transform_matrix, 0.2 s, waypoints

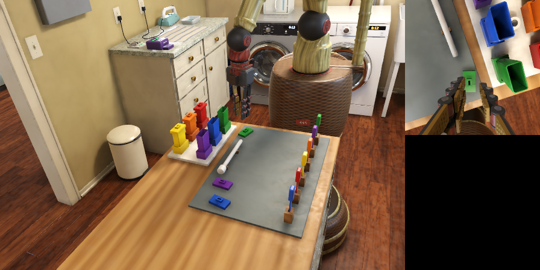R 425 -211 111, 0 -1 -100, -37 -93 1, 26. Base. Camera 1490 108 708, -77 -36 -53, -36 93 -10
matrix: 0.928 -0.372 0.003 0.425 -0.372 -0.928 -0.009 -0.211 0.007 0.007 -1.000 0.111; gripper: 0.026
base: 0.000 0.000 0.000

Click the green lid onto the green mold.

matrix: 0.922 -0.388 -0.006 0.416 -0.388 -0.922 -0.003 -0.199 -0.005 0.005 -1.000 0.074
